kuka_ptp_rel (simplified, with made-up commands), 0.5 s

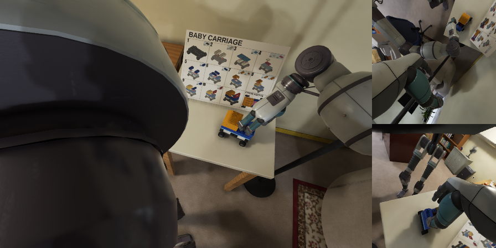R joints 93 0 -91 82 109 -94 -100, 482 226 896, -1 -1 -100, -100 -5 1, 58, tips 21 20 154, 30 97 155, 6 100 155. L joints 21 131 19 121 -42 43 58, 613 270 1407, 90 -3 -44, 36 63 69, 53, tips 22 -8 153, 21 -108 154, 9 -54 93. Torso joints 496. Base. Head 67 62. Camera 130 60 1444, 18 44 -88, 92 -38 0

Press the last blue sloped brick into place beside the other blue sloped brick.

R: PTP_REL {A1 -0.72, A2 4.96, A3 1.76, A4 5.97, A5 -2.49, A6 10.84, A7 17.67}
R: GRIP(29.0)
R: SET_thumb({thumb_x 0.0, thumb_y 10.3, thumb_z 0.0})
R: SET_index({index_x -0.1, index_y -10.7, index_z 0.1})
R: SET_middle({middle_x 0.0, middle_y -11.6, middle_z 0.1})
L: GRIP(53.4)
